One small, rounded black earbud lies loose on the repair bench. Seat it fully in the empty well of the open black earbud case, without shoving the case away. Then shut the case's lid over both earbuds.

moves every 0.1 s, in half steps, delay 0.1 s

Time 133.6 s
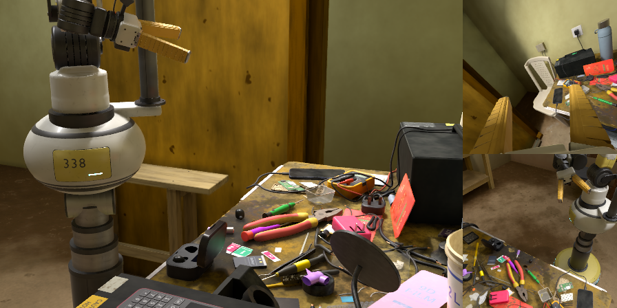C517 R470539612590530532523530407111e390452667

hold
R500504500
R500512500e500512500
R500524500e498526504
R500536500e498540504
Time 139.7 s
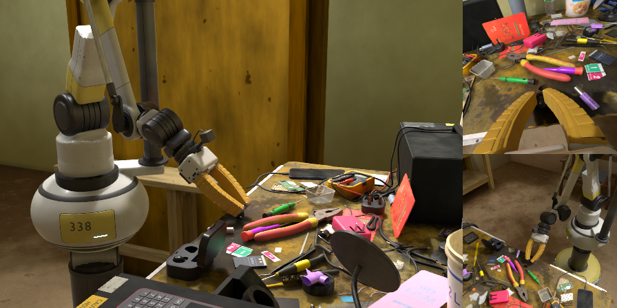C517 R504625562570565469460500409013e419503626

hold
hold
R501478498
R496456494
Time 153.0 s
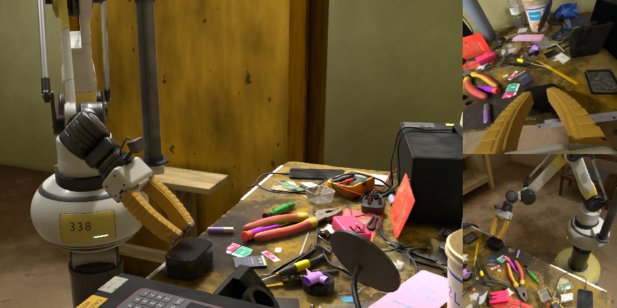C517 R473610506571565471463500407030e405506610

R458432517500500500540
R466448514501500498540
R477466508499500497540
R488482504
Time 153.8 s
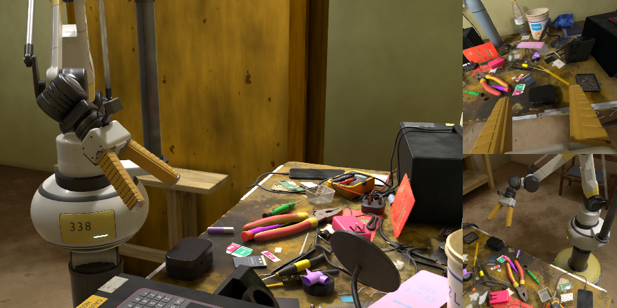C517 R465596510571564471463500407110e401501620

hold
hold
hold
hold
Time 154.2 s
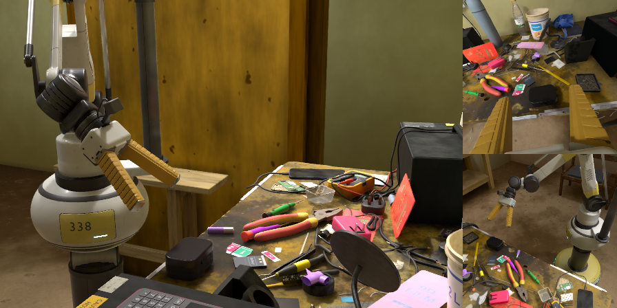C517 R465596510571564471463500407110e401502620

hold
hold
hold
hold
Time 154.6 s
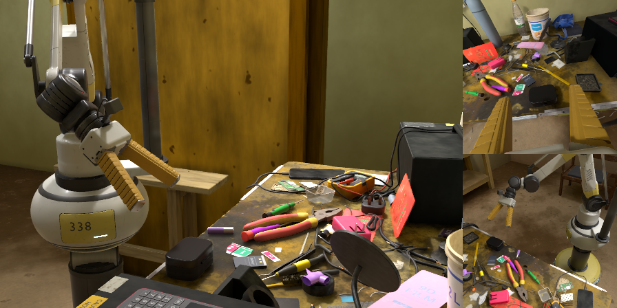C517 R465596510571564471463500407110e401502620

done
